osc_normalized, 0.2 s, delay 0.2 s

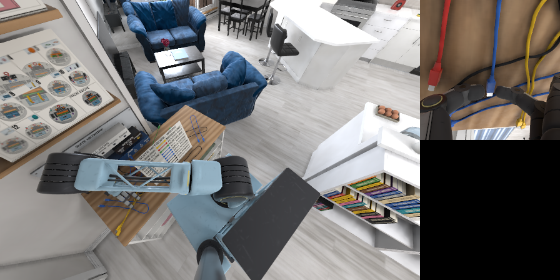R 551 488 834, -23 13 -96, -91 -39 16, 17, tips 0 -21 158, 30 120 161, 0 19 160, -30 124 158. Base. Camera -7 158 1898, 41 -35 -84, -65 -76 0

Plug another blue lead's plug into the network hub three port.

[0.018, 0.061, 0.097, 0.039, 0.003, -0.261, 0.77, 0.000, 0.000, 0.000, 0.000, 0.010, -0.006, 0.000, 0.000, 0.000, 0.000, 0.006, -0.006, 0.000, 0.000, 0.000]
